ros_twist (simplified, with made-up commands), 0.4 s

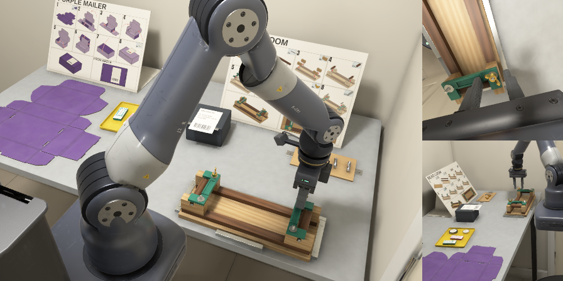R 356 -317 95, -1 0 -100, 100 -2 -1, 39. Base. Camera -317 -341 789, 72 28 -64, 38 -92 2

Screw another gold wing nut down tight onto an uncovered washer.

twist: {linear: {x: 0.002, y: 0.000, z: -0.002}, angular: {x: 0.02, y: 0.01, z: 1.16}}
gripper: {position: 0.000}
cmd_vel: {linear: {x: 0.000, y: 0.000}, angular: {z: 0.000}}
